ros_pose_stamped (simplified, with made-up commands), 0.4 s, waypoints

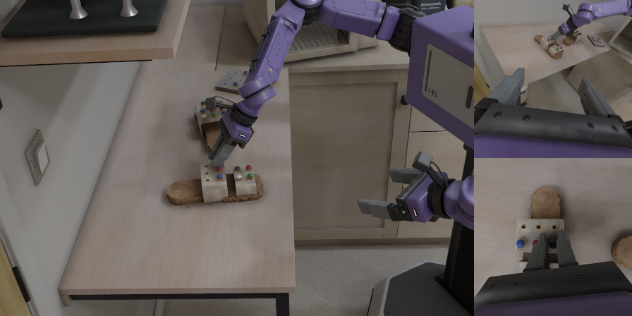R 670 -223 85, 56 -9 -82, -17 -99 0, 19. L 518 248 254, 29 -88 -38, -93 -35 9, 94. Camera 1109 972 1024, -31 -74 -59, -90 43 -7
right_pose: {position: {x: 0.6699, y: -0.2226, z: 0.0852}, orientation: {x: 0.951, y: -0.081, z: 0.299, w: 0.023}}
right_gripper: {position: 0.0187}
left_pose: {position: {x: 0.5180, y: 0.2482, z: 0.2541}, orientation: {x: 0.697, y: -0.454, z: 0.434, w: 0.346}}
left_gripper: {position: 0.0940}

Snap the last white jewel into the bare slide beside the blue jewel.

right_pose: {position: {x: 0.6696, y: -0.2215, z: 0.0970}, orientation: {x: 0.951, y: -0.081, z: 0.298, w: 0.024}}
left_pose: {position: {x: 0.5173, y: 0.2484, z: 0.2549}, orientation: {x: 0.697, y: -0.454, z: 0.435, w: 0.345}}
